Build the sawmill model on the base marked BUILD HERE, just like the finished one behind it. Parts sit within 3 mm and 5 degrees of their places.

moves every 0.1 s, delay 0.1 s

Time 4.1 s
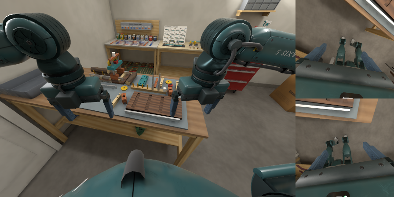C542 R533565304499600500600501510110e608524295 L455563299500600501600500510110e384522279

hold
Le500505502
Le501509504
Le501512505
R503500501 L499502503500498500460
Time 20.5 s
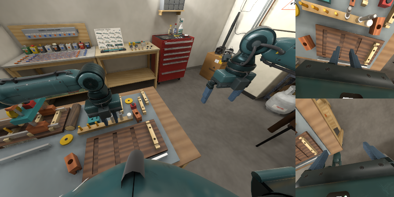C542 R570570325499600501600501510110e625533275 L452586311500600501594500533029e383538281

L444479498e469492457
L444479498e473495457
L448479499e478496460
L453482498499500500500
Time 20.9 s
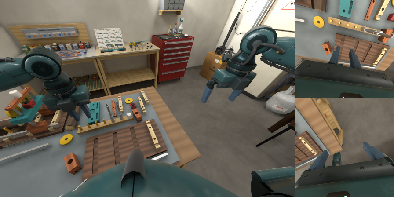C542 R570570325499600501600501510110e625534275 L427576310500600501595500533029e371536262

L460486499
L468488500
L476491499
L484494499
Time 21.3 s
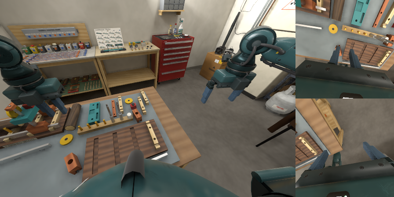C542 R570570325499600501600501510110e625533275 L413571309500600500595500533029e367535253

L492497500
hold
hold
L500500500
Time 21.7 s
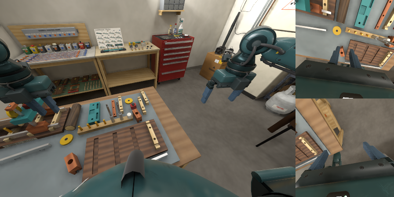C542 R570570325499600501600501510110e625533275 L410570309500600500595500533029e367535251

hold
B500502505
B501507518
L499500500 B502513536
B504519551
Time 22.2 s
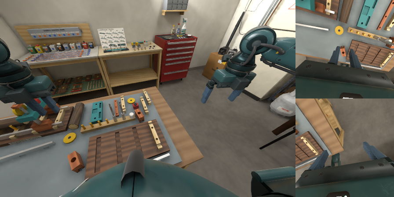C542 R570570325499600501600501510110e624533275 L410570309499600500595501533029e366535252

B504522558
B504521557
B503518549
B502513535
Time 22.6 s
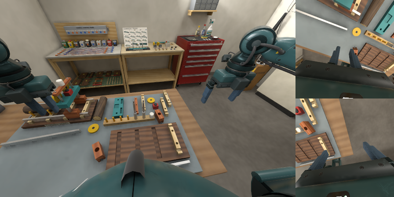C542 R570570325499600501600501510110e625533275 L410570309500600500595500533029e367535251

B501506517
hold
hold
hold
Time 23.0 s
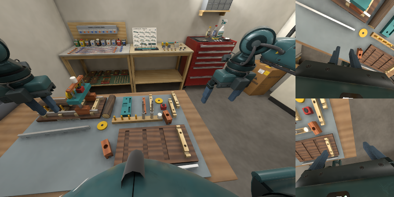C542 R570570325499600501600501510110e624533275 L410570309500600500595500533029e367535251

hold
hold
hold
R492504506500500500460
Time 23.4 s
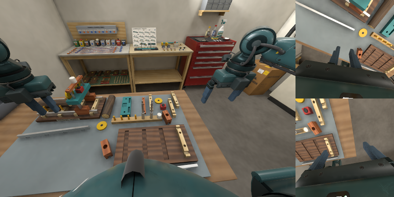C542 R569570325499600501600501510110e624533275 L410570309500600500595500533029e367535252

R481509514500500500460
R470515522500501500460
R462519528500501500460
R456522532500501500460
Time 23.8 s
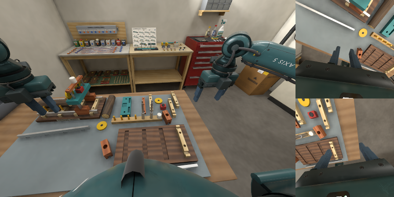C542 R557576334499600500600501509078e617534287 L410570309500600500595500533029e367535252

R454523534501501500460
R452524535501501500467
R452523535e456505535
R452523535500501500500e453505531
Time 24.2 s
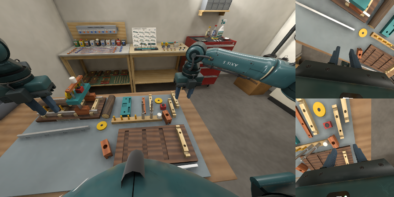C542 R534588350499600500600501507038e599536305 L410570309500600500595500533029e367535251

R452524535501502500500e449508528
R451524536e446511524
R453523535501501501500e444510519
R458523532
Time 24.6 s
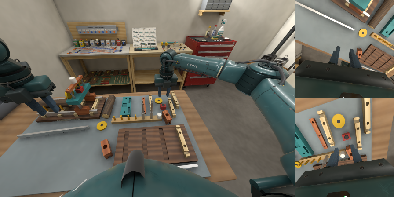C542 R515597364499600500600501505036e575540316 L410570309500600500595500533029e367535252

R464524527501501500500
R475526519501501500500
R486526511
R495520506
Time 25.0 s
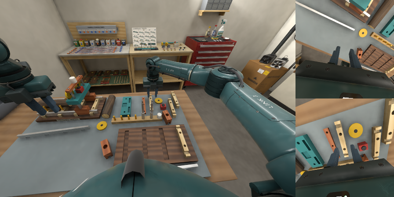C542 R504608372499600500600501504036e557546318 L410570309500600500595500533029e367535252

R499514502
R500507500
R500502500
hold
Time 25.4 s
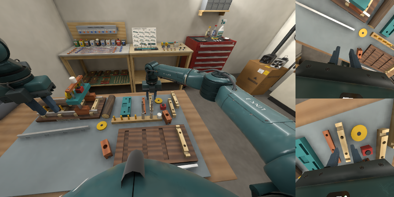C542 R503611372499600501600501504036e556548318 L410570309500600500595500533029e367535252

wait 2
R499507500
R498515500
R498519500
R499518500
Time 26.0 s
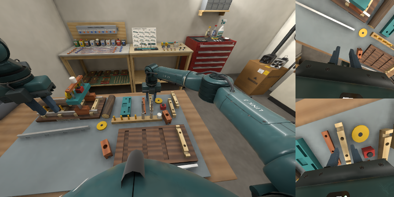C542 R503617373499600501600501504036e554550317 L410570309500600500595500533029e367535251

R500514500
R501509500
R500504500
hold
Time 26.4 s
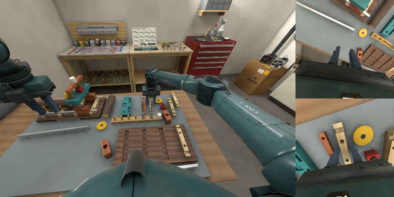C542 R503621372499600501600501504036e553553317 L410570309500600500595500533029e367535251

hold
R500500500500500500474
hold
hold
hold
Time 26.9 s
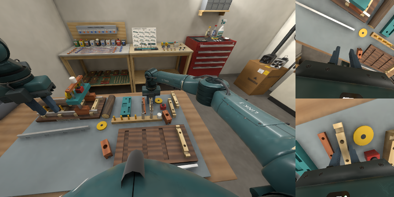C542 R503621373499600501600501504020e553553317 L410570309500600500595500533029e367535252

hold
hold
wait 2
R500489500
R500477500
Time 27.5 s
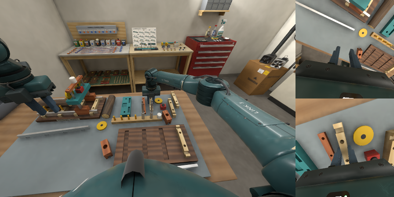C542 R503619372499600501600501504020e554552317 L410570309500600500595500533029e367535251

R501464500
R501454499
R500446500
R501442500
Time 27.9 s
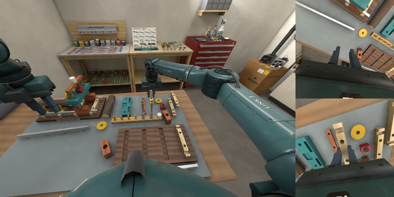C542 R503600372499600501600501504020e557542318 L410570309500600500595500533029e367535251

R501440499
R501442495
R504451481499500501500
R507462466
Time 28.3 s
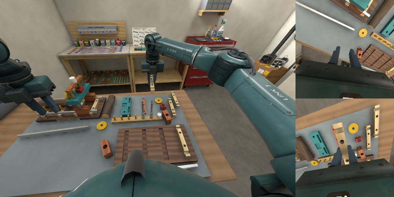C542 R504576368498600501600502504020e560530317 L410570309500600500595500533029e367535251

R510482453500500501500
R511500445500500501500
R511512442499500502500
R511517442499500502500
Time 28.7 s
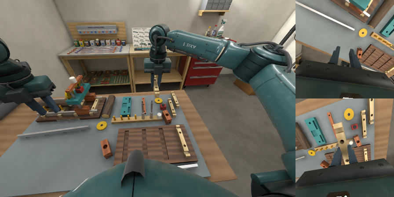C542 R508573346496600502600504505020e578530314 L410570309500600500595500533029e367535252

R510520443
R510521444499500501500
R510525446499500502500e525509489
R509530448
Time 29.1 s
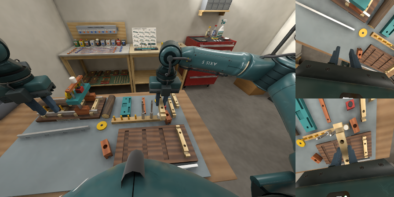C542 R513582322494600502600506505020e591534309 L410570309500600500595500533029e367535251

R508536453499499502500
R506542460
R504543474500500501500
R502542486500500501500
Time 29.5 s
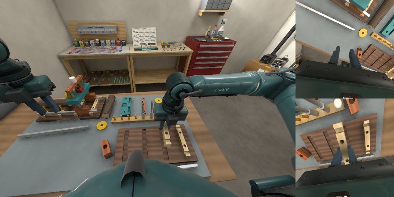C542 R516601305492600502600508505020e596542307 L410570309500600500595500533029e367535252

R500536494
R500529498
R500520500
R500513500
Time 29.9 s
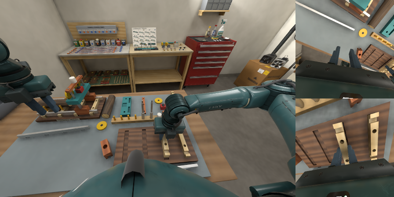C542 R516613304492600501600508505020e596550306 L410570309500600500595500533029e367535252

R500506500
hold
hold
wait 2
R500503501500498500500
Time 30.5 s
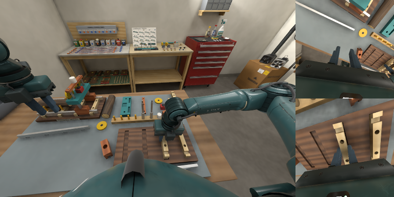C542 R516614304492600501600508505020e596551306 L410570309500600500595500533029e367535252

R500505501501497500500
R500506500
R500505500500499500500
R501503499
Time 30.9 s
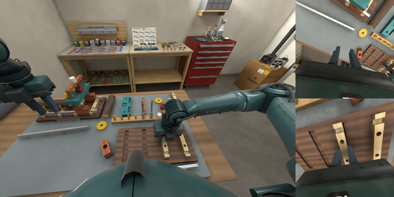C542 R516616304492600501599508508020e596552306 L410570309500600500595500533029e367535252

R502501498
R503501498500500499500
R503502498
R501502499500500497500
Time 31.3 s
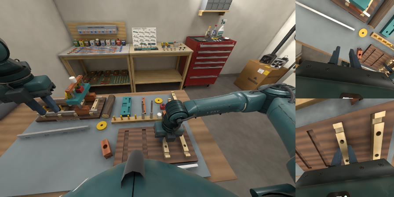C542 R517616304492600501599508508020e596552305 L410570309500600500595500533029e367535252

R500503499500500495500
R500503500500500495500
R499502500500500496500
R500503500
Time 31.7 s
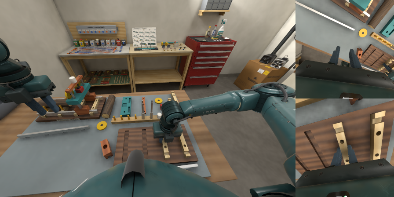C542 R517617304499600502600501508020e592552308 L410570309500600500595500533029e367535252

R500503500
hold
hold
R500501500499500500510
hold
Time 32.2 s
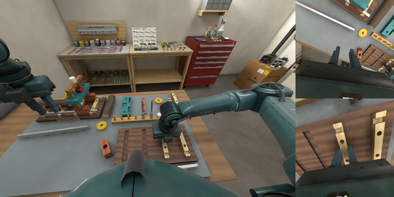C542 R517618304499600502600501508020e592552308 L410570309500600500595500533029e367535252

hold
hold
R500495500
R500487500
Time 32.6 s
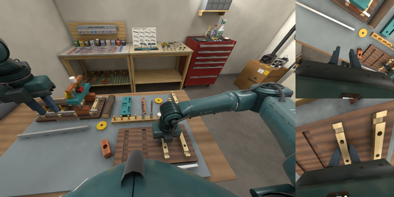C542 R517618304499600501600501508030e592552308 L410570309500600500595500533029e367535252

R501480502
R502476505e502482501
R506477515e507483498
R511483530e510487495
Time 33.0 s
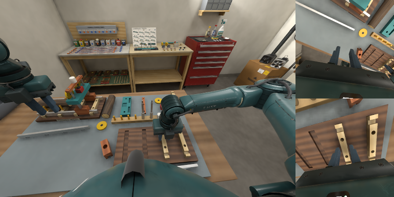C542 R517609306499600501600501508030e594546308 L410569309500600500595500533029e367535252

R516490544500500500506
R518495552500501500500
R519498554
R519498555
